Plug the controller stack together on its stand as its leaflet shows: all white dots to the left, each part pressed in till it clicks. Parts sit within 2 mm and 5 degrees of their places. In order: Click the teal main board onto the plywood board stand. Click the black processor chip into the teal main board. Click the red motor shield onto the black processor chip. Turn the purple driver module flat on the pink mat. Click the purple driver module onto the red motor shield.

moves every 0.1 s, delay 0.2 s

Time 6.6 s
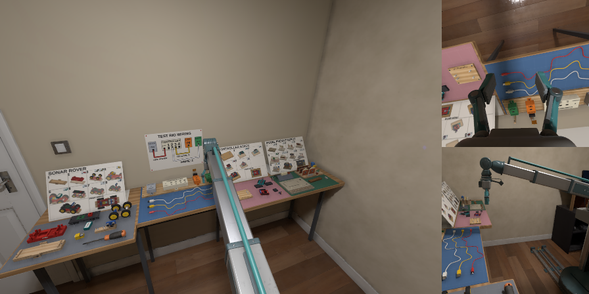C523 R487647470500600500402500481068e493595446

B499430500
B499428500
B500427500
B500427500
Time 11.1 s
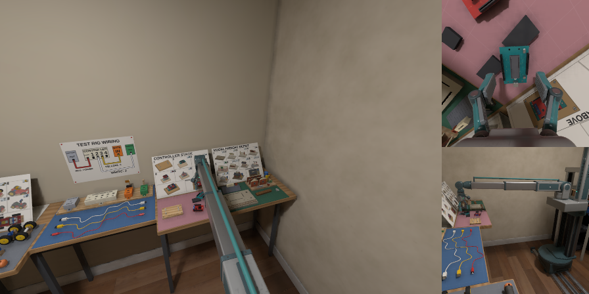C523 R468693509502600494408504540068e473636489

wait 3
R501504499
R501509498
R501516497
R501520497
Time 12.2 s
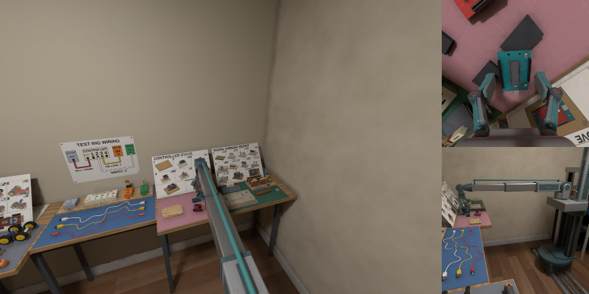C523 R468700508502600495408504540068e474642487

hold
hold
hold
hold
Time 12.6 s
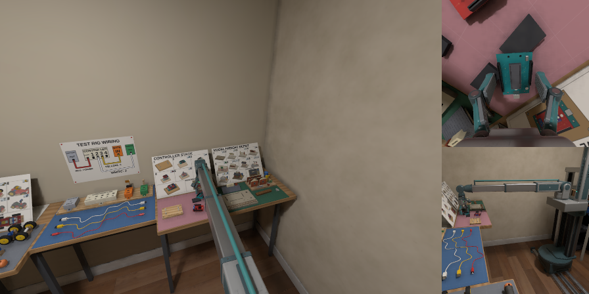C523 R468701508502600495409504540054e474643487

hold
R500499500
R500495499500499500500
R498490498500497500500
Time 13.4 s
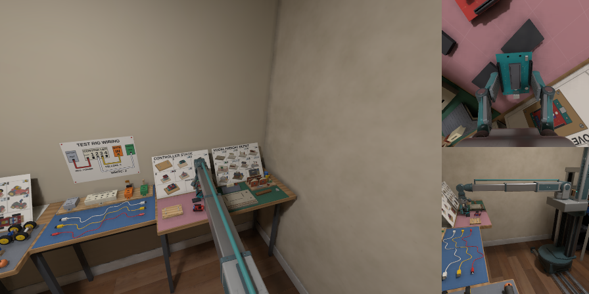C523 R465697506502600495404503527053e472640485

R468494470499450505500
R465494467500446505500
R464494465500443505500
R463493465500442505500
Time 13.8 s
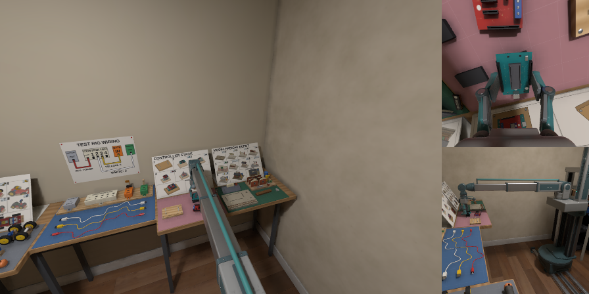C523 R455695495500600494405498469053e464638476

R462494465500442505500
R462494465500442505500
R462494465500442505500
R463494466501442506500
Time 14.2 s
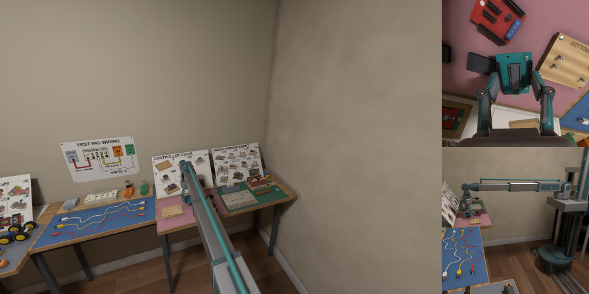C523 R442693483498600494447494415053e454636465

R465494467501444506500
R468495469501448505500
R473497474501457504500
R478500480501466503500
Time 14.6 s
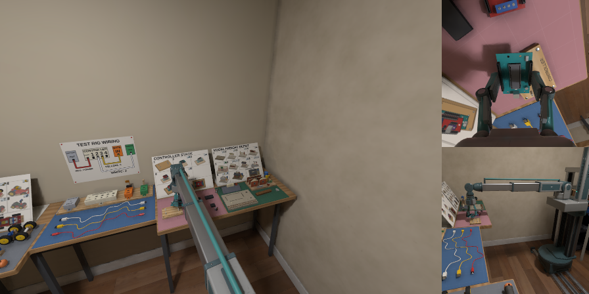C523 R430691472496600493510493401053e444635454

R486505487500479502500
R493509494500489501500
R498509498500496501500
hold
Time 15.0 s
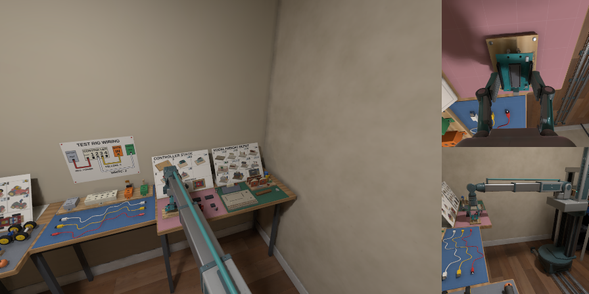C523 R425692468496600492534494406053e439636450

hold
hold
hold
hold
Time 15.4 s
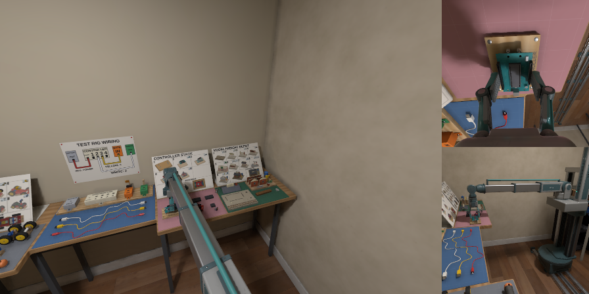C523 R425694467495600493535495406053e439637449

hold
R501499500501500502500
R501499500501500505500
R501499500502500507500
R501499501502500507500
R501499501502500505500
hold
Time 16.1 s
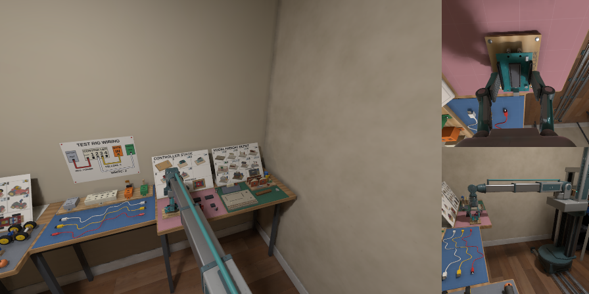C523 R425694467489599494535499406053e443637448

hold
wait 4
R500502500
R500504499500500501500
R500506499
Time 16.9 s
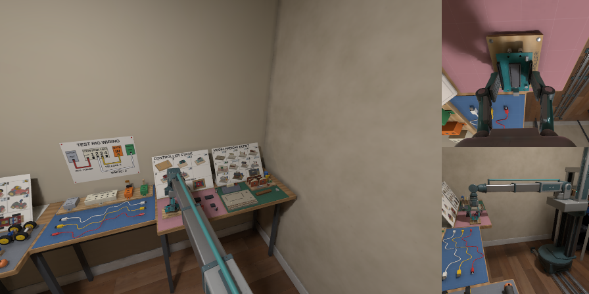C523 R426693468486599495535500406053e444637448

R500508500
R499509500
R499511500
R499512500
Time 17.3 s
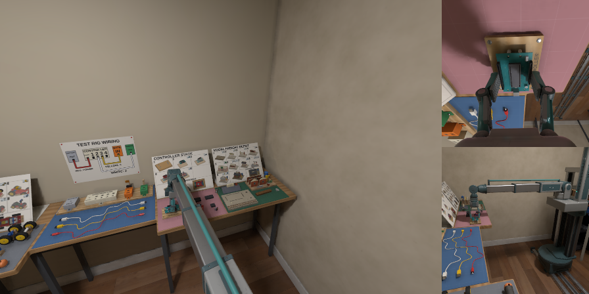C523 R426696467486599495535501406053e445639448

R499514500
R499514500
hold
R499510500
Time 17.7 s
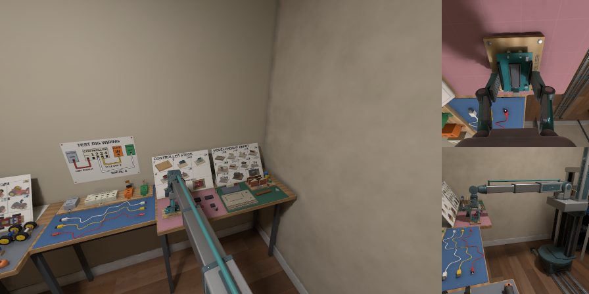C523 R425696468485599496535501406053e444640449

R499505500
R500501500
R500497500
R500496500
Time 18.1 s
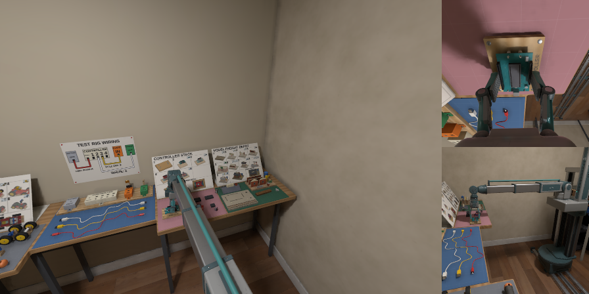C523 R425696468485599496535501406053e445640448

hold
hold
hold
hold
R500496500500500500511
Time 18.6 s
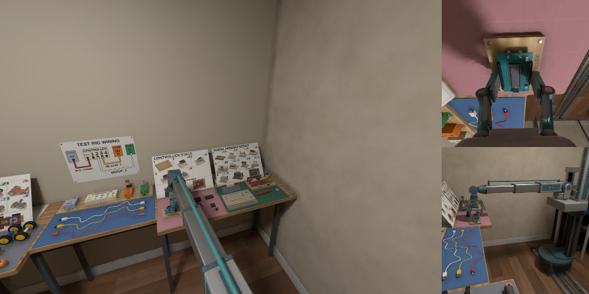C523 R426696467485599496535501406053e445639447

hold
hold
hold
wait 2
R501498500
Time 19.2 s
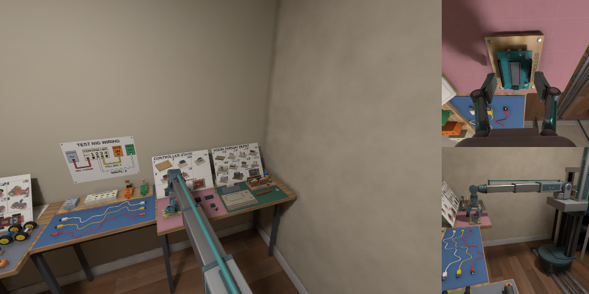C523 R426695467485599496535501406064e445638447

R501493500
R505487503500498499500
R512483508501496499500
R524485517502490499500
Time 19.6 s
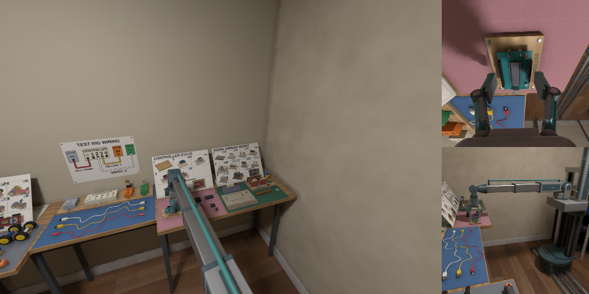C523 R426693468486599496535501406064e445637448

R538493527503484499500
R548500534504478498460
R553504538504476498460
R554505539504475497460
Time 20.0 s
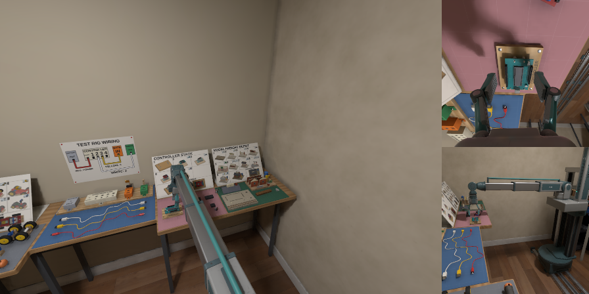C523 R437689476488599497550503414064e454633455

R554505540504475497500
R554505540504475497464
R554505540503475497500
R554505539503475497500
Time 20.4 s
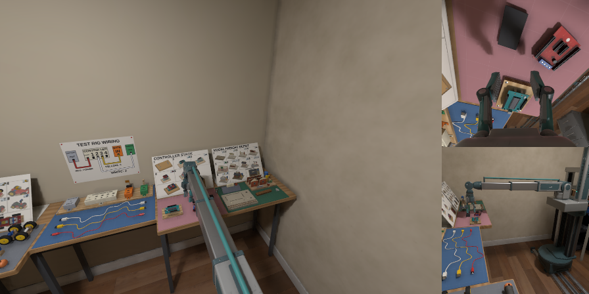C523 R455691489491600498574505432031e468635467

R555505540503475497500
R554505539502475497500
R554505539502475496500
R551505537501476496500
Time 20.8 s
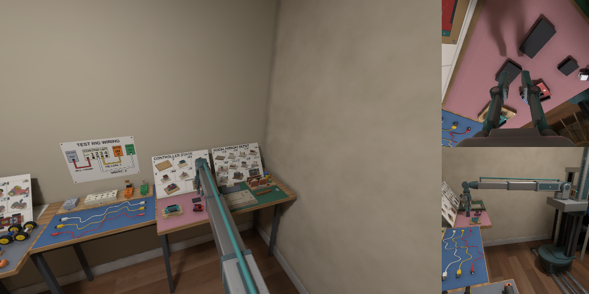C523 R472693502495600499589504454021e483636480

R545504533501478497500
R536503527501483498500
R526502519501488498500
R516501511501493499500
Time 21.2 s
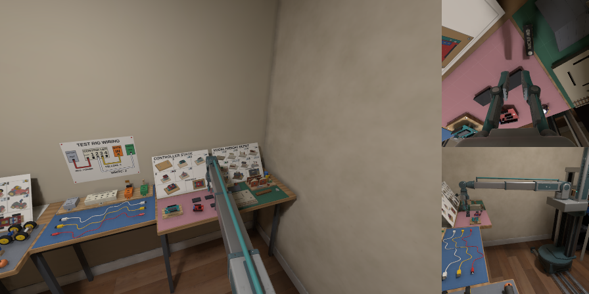C523 R490694515499600499598501483021e495637491

hold
hold
hold
R500500500
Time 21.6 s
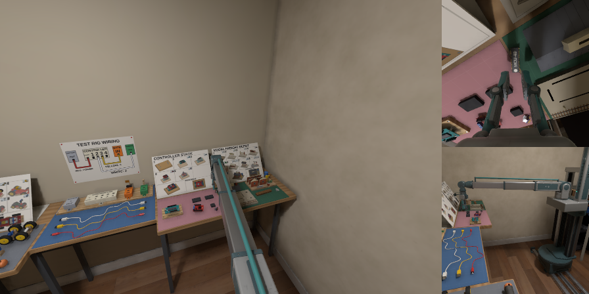C523 R494695518500600500599500489021e498638493

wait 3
R500504502501500500500
R500508505502500500500
R501514508504500500500
R501517509504500501500
R501516507504500501500
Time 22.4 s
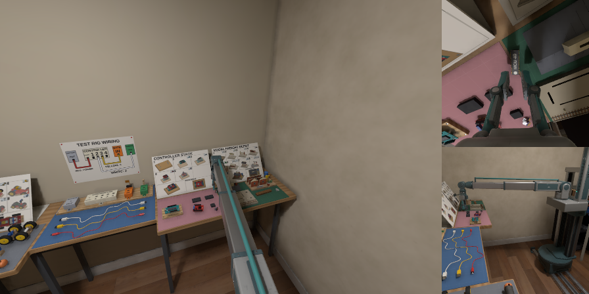C523 R494698520500600503599501489021e498640493

R500512504
R500507501501500500500
hold
hold
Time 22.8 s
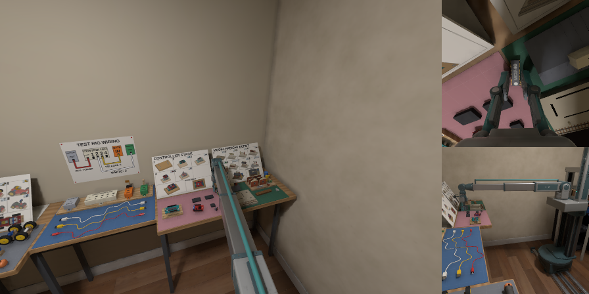C523 R494701521499600505599502489021e499644493

R500500500500500500487
hold
hold
hold
hold
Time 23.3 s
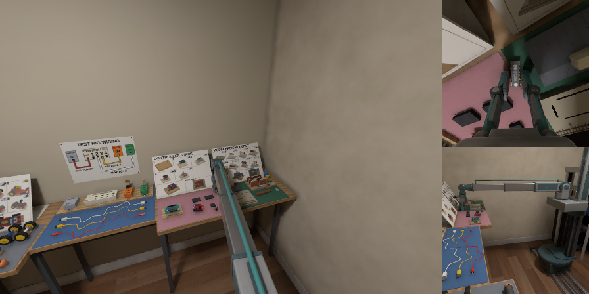C523 R494702521499600505599502489014e499644493

hold
R500498500
R500494500
R494490495500503500500
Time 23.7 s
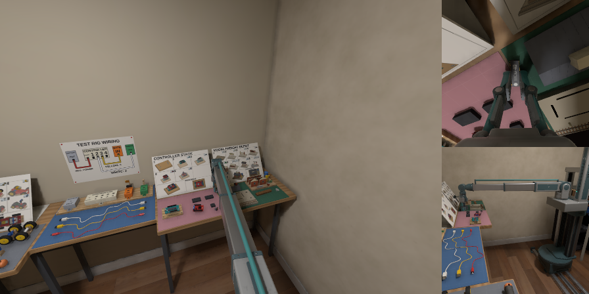C523 R494701521499600505599502489013e499644493

R484488488500507500500
R471489478499513500500
R469492477499513500500
R479495484500509500500
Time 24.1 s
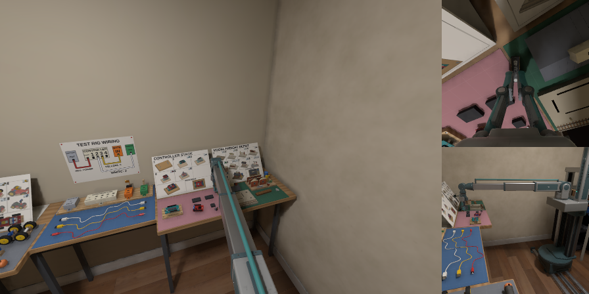C523 R491698519499600505599502484006e494641490

R492498493500504500500
hold
hold
R500499500
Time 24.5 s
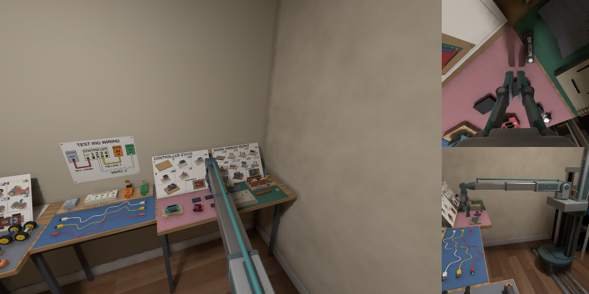C523 R484697513500600505597502474006e490639486

R500498500500500500528
hold
hold
hold
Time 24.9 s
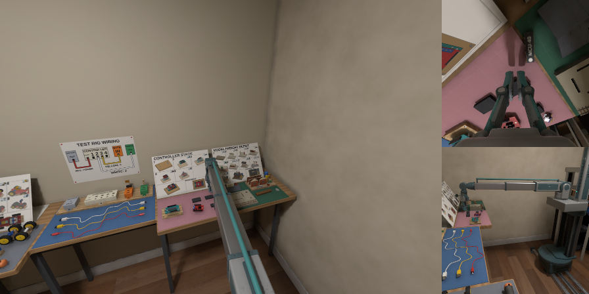C523 R484696514500600505597502474008e490639486

hold
hold
hold
hold
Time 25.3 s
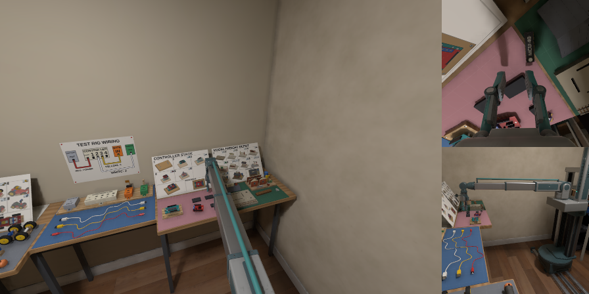C523 R484696514500600505597502474034e490639486

R504500503500499500494
R508501507500497500500
R517503514500494500500
R522505518500492500500
R522509518500493500500
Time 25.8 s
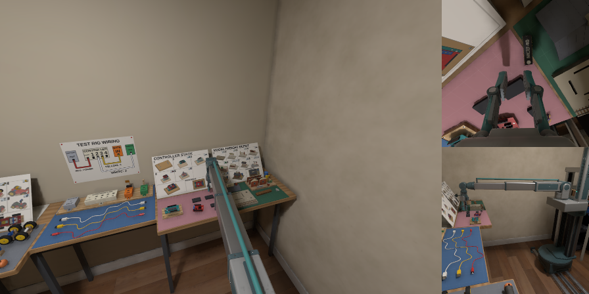C523 R487697516499600505597502477028e492639488

R517512513500495500500
R509513507500497500500
R503511503
hold
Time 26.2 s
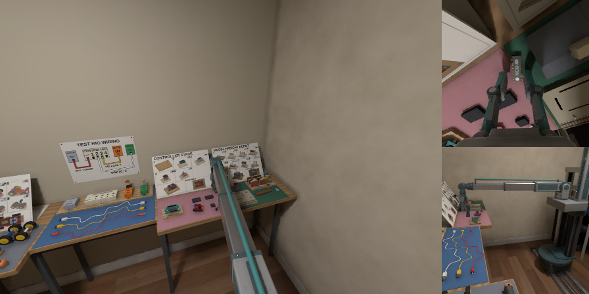C523 R493700521499600505599502484028e498642493

R500503500
hold
hold
hold
hold
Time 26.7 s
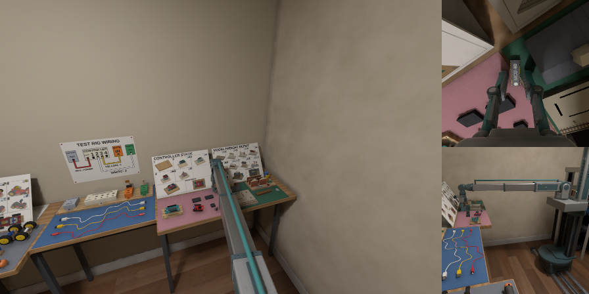C523 R493702521499600505599502484028e498644493

hold
R500500500500500500480
hold
hold
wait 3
